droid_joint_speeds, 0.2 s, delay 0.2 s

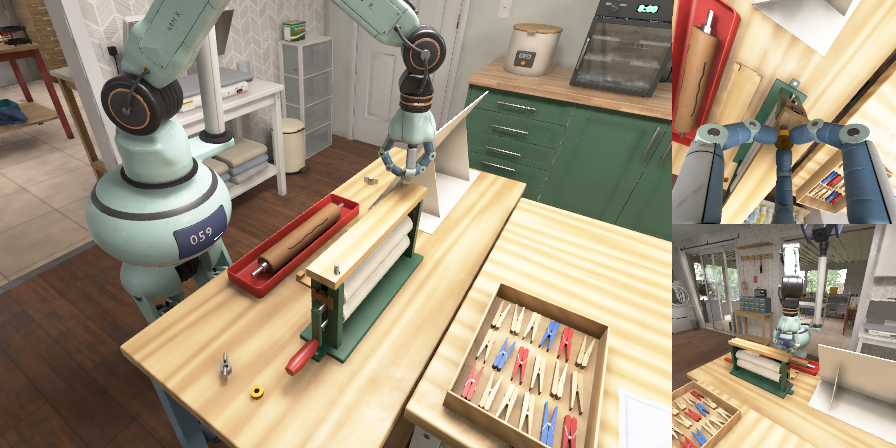R joints -28 30 91 -4 54 29, 481 247 210, 1 -1 -100, 100 0 1, 15, tips 0 -16 131, 14 8 131, -13 8 131. Torso joints 315. Base. Camera 754 -429 598, -45 68 -58, 83 56 2

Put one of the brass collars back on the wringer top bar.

[0.00, 0.03, 0.02, 0.00, -0.05, 0.00, 1.00, 0.000, 0.000, 0.000, 0.000, 0.000, 0.000, 0.000, 0.000, 0.000, 0.000, 0.000, 0.000, 0.00]
